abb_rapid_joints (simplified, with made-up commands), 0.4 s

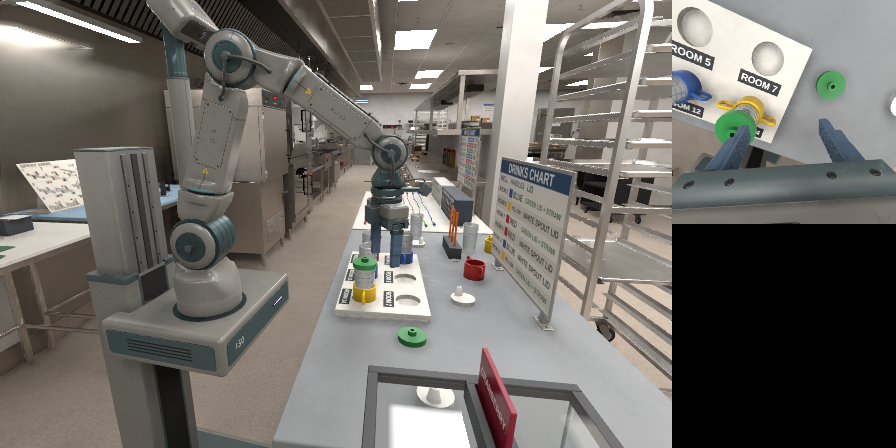R joints -8 10 5 116 -1 54 -21, 459 85 158, -1 1 -100, 56 -83 -1, 82. Torso joints 499. Base. Camera 537 -639 422, -25 93 -26, 97 25 0
MoveAbsJ [-7.7,10.1,4.6,116.0,-0.6,54.2,-21.2], v10, fine, tool0;
g_MoveTo 82.2;
Set_torso [499.4];
Set_base [0.0,0.0,0.0];

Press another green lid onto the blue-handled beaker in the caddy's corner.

MoveAbsJ [-2.4,20.8,2.3,112.5,-0.7,47.1,-28.7], v300, fine, tool0;
